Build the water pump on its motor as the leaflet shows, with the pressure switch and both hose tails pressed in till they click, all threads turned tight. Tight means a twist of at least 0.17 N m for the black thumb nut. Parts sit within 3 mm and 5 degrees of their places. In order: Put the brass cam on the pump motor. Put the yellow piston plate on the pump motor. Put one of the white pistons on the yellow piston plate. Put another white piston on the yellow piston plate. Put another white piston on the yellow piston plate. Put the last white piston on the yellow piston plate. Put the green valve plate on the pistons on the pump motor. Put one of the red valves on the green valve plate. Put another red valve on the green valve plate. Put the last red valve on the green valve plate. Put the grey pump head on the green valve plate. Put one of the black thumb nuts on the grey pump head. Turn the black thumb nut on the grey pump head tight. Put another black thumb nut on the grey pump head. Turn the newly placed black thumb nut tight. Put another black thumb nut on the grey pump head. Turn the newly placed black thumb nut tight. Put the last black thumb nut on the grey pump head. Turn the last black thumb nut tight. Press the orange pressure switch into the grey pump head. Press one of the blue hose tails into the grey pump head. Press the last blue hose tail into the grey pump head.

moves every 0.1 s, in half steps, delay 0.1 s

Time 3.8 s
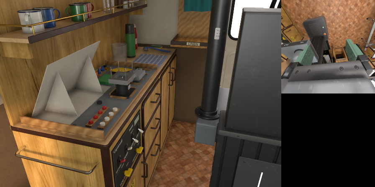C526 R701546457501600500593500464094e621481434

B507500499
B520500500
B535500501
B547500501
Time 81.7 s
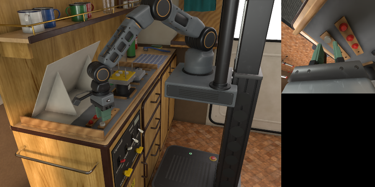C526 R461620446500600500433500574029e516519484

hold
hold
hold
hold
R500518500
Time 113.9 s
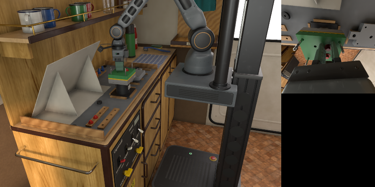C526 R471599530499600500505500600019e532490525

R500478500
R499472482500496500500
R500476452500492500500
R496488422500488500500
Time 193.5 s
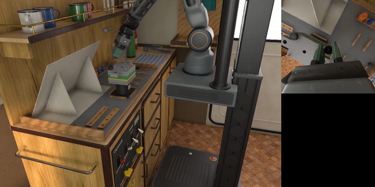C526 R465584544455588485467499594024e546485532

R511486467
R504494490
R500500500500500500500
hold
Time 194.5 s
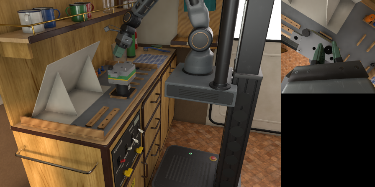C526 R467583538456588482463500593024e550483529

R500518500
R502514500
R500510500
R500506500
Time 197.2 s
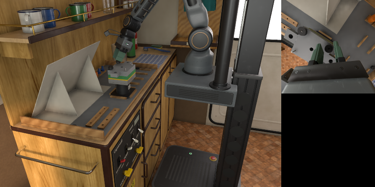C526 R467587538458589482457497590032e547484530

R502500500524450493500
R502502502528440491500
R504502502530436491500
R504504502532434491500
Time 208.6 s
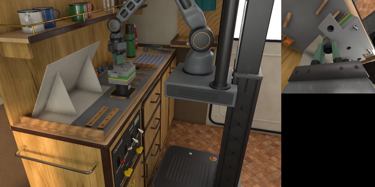C526 R469592539500600499559500419022e534490528

hold
hold
R500500498500498500510
hold
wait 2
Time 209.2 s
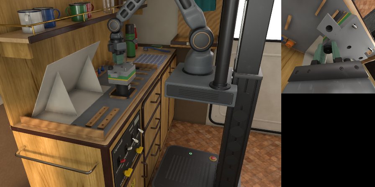C526 R469592539500600499557500418022e534490528

hold
hold
R500500502500476500500
R500500500500434500500
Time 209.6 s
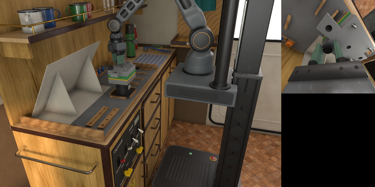C526 R469592538500600499559500419032e534490528

R500500500500402500500
R500500500500392500500
R500500500498392500500
R500500500498392500500
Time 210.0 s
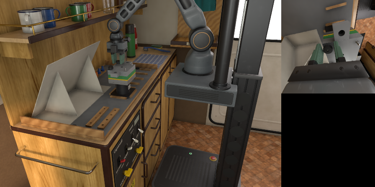C526 R469592538500600500597500476032e534490528

R498500502500392500500
R500500502500390500500
R500500500500390500500
R500500500500392500500
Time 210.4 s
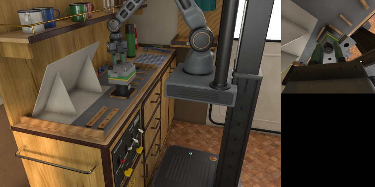C526 R469592539501600500584500554032e534490528

R500500500500392500500
R500500500500392500500
R500500500500392500500
R500500500500390500500
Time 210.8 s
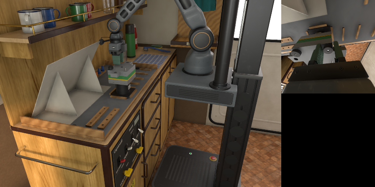C526 R469592539500600501520499598032e534490528

R500500500498390500500
R500500500498392500500
R500500500500392500500
R500500500500392500500
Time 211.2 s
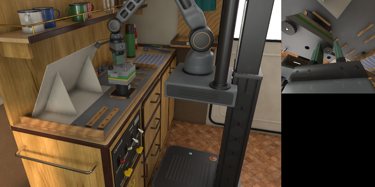C526 R468592539500600500443499582032e534490528

R500498500500390500500
R500500500500390500500
R500500500500392500500
R500500500500392500500
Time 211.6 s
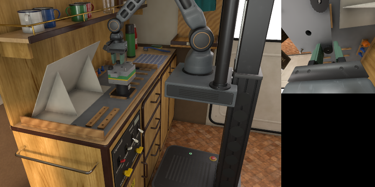C526 R468592539499600500401499515032e534490528

R500500500500416500500
R500500500500458500500
hold
hold
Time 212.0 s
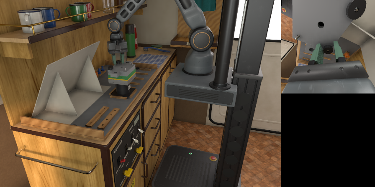C526 R468592539499600500406499467032e534490528

R500500500500500500487
hold
hold
hold
hold
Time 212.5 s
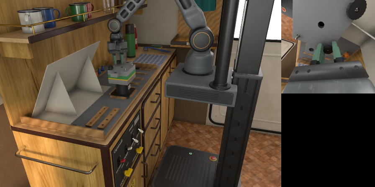C526 R469592539499600500406499467024e534490528

hold
R500500500500508500500
R500500500500546500494
R500500500500586500500
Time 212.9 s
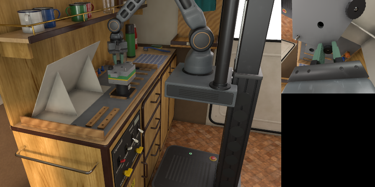C526 R469592539499600500404499473024e534490528

R500500500500604500500
R500500500500608500500
R500500500500608500500
R500500500502608500500
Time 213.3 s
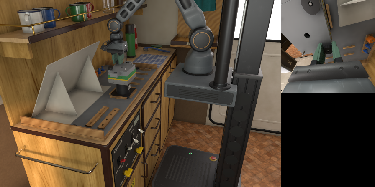C526 R468592539500600500412499547024e534490528

R500500500502608500500
R500500500502610500500
R502500500502610500500
R502500500502608500500
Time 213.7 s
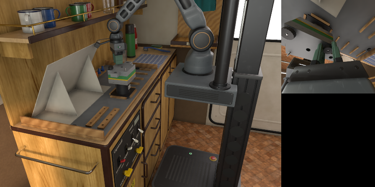C526 R468592539500600501473500596024e534490528

R502500500502608500500
R502500500502608500500
R502500500502608500500
R502500500500610500500
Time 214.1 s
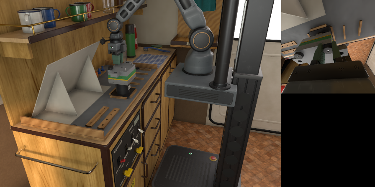C526 R468592539500600500550500587024e534490528

R500500500500610498500
R500500498500608498500
R500500498502608500500
R500500498502608500500
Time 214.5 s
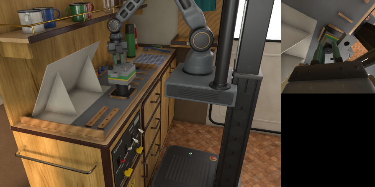C526 R468592539500600499597500524024e533490528

R500500498500610498500
R500500498500610500500
R500500498500608500500
R500500498500600500500
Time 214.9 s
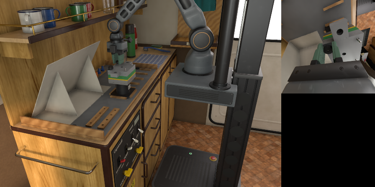C526 R469593539500600499584500446024e534490528

R500500498500564500500
R500500500500524500500
hold
hold
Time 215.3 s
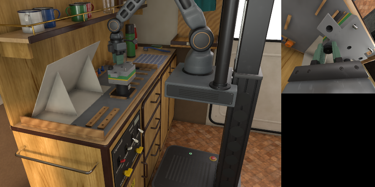C526 R469593539500600499558499418024e534490528

R500500498500500500510
R500500498500500500508
hold
hold
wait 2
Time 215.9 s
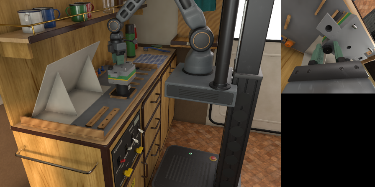C526 R469593538500600499558499418032e534490528

R500500502500476500500
R500500502500434500500
R500500500500402500500
R500500500500392500500
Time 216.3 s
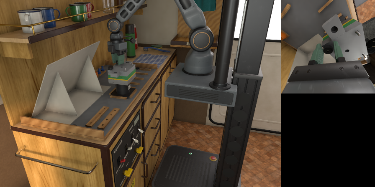C526 R469593539500600499580499440032e534490528

R500500500500392500500
R500500500498392500500
R500500500498392500500
R500500500500392500500
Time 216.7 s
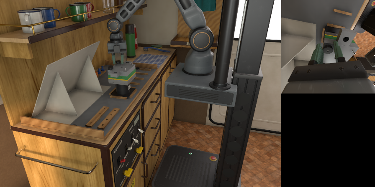C526 R469593539501600499599500517032e534490528

R500500500500392500500
R500500500500392500500
R500500500500390500500
R500500500500390500500
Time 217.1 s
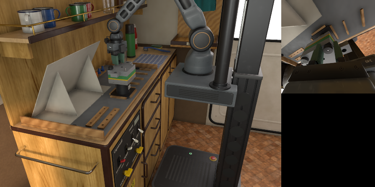C526 R469593539500600500557499582032e533490528

R500498500498392500500
R500498500498392500500
R500500500500392500500
R500502500500392500500
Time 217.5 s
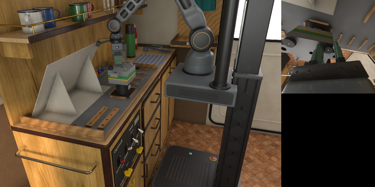C526 R469592539500600500480500598032e534490528

R500500500500392500500
R500500502500392500500
R500500500500392500500
R500500500500392500500
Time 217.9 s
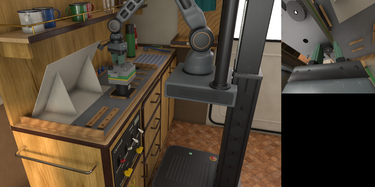C526 R469593539499600501416499554032e534490528

R500500500500390500500
R500500500498390500500
R500500500498416500500
R500500500500460500500
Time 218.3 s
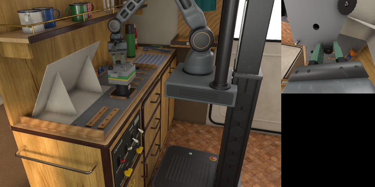C526 R469593539499600500403499478032e534490528

hold
R500500500500498500500
hold
hold
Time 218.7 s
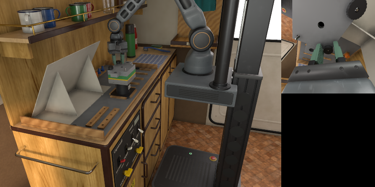C526 R469593539499600500405499468032e534490528

R500498500500502500488
hold
R500500500
hold
hold
